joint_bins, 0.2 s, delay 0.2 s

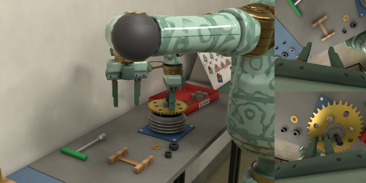R joints 83 7 -98 101 107 -99 88, 358 34 954, 0 0 -100, 60 -80 0, 21. L joints 104 71 -104 128 122 -102 43, 359 305 1052, 0 1 -100, -71 -70 0, 49. Torso joints 392. Base. Camera -196 1081 1402, 53 -79 -32, -83 -56 0

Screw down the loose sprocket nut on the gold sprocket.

118 130 139 129 126 114 43 49 129 128 128 128 129 128 128 114 127 128 128 128
